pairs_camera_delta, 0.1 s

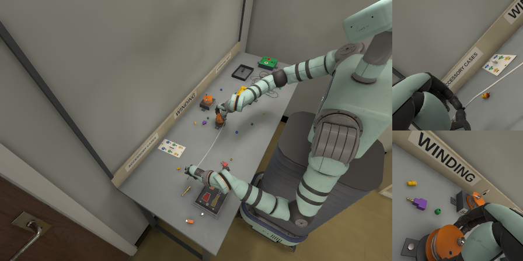R 138 -78 1157, 3 63 78, -49 -67 56, 49, tips 13 8 105, 18 71 105, 3 70 106. L -27 199 931, -35 42 84, 80 60 4, 0, tips 14 -31 91, 16 -45 92, 5 -37 57. Base. Camera 906, -3 -64 -77

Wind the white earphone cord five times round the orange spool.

R: position x=-1 y=+0 z=+1 rotation rx=-1.4 ry=-14.9 rz=-18.7 grip=-15 thumb thumb_x=+0 thumb_y=+3 thumb_z=+0 index index_x=+0 index_y=-2 index_z=+0 middle middle_x=+0 middle_y=-2 middle_z=+0 | L: position x=+4 y=-4 z=+8 rotation rx=+1.1 ry=+2.1 rz=+0.2 grip=+1 thumb thumb_x=+1 thumb_y=-3 thumb_z=-2 index index_x=+0 index_y=+3 index_z=-2 middle middle_x=+0 middle_y=+0 middle_z=+0 | base forward=+0 left=+0 turn_left=+0.0
